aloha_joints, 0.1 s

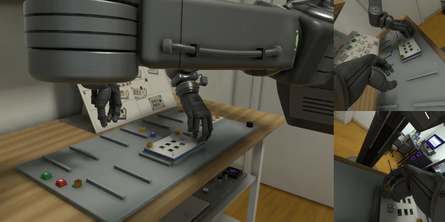R joints 89 22 -107 100 125 -68 -89, 356 -3 49, 0 0 -100, -90 43 0, 15, tips 10 24 105, 26 51 105, 5 54 105, -9 35 51, -18 34 46. L joints 107 74 -112 115 114 -53 -39, 443 243 139, 0 0 -100, -34 94 0, 21, tips 13 -22 104, 20 -57 105, 5 -56 106, -8 -34 55, -18 -33 50. Torso joints 668. Base. Camera -41 673 361, 58 -76 -30, -79 -61 3
[1.871, 1.298, -1.949, 2.005, 1.997, -0.920, -0.687, 0.26, 0.013, -0.022, 0.104, 0.020, -0.057, 0.105, 0.005, -0.056, 0.106, -0.008, -0.034, 0.055, -0.018, -0.033, 0.050, 1.555, 0.388, -1.872, 1.753, 2.176, -1.182, -1.556, 0.19, 0.010, 0.024, 0.105, 0.026, 0.051, 0.105, 0.005, 0.054, 0.105, -0.009, 0.035, 0.051, -0.018, 0.034, 0.046, 0.668, 0.000, 0.000, 0.000]

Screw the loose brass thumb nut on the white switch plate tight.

[1.871, 1.298, -1.949, 2.005, 1.997, -0.919, -0.687, 0.27, 0.013, -0.022, 0.104, 0.020, -0.057, 0.105, 0.005, -0.056, 0.106, -0.009, -0.034, 0.055, -0.018, -0.033, 0.049, 1.555, 0.388, -1.872, 1.753, 2.176, -1.182, -1.556, 0.06, 0.010, 0.033, 0.104, 0.024, 0.045, 0.104, 0.008, 0.049, 0.104, -0.009, 0.035, 0.051, -0.018, 0.034, 0.046, 0.668, 0.000, 0.000, 0.000]
